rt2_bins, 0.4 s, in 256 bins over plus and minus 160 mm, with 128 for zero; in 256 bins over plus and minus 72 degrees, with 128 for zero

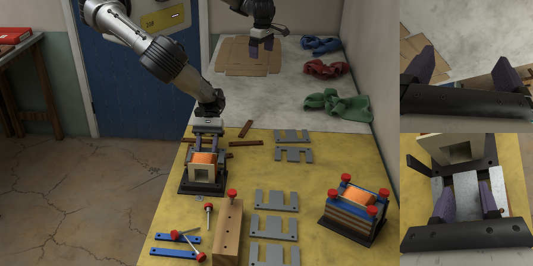R 430 -175 54, 41 -63 -66, -84 -54 0, 39. L 262 365 179, 0 0 -100, 0 -100 0, 94. Base. Camera 1146 -953 793, -58 61 -54, 74 67 -4

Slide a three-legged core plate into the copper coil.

0 138 118 126 128 127 128 175 128 128 128 128 128 128 0 128 128 128
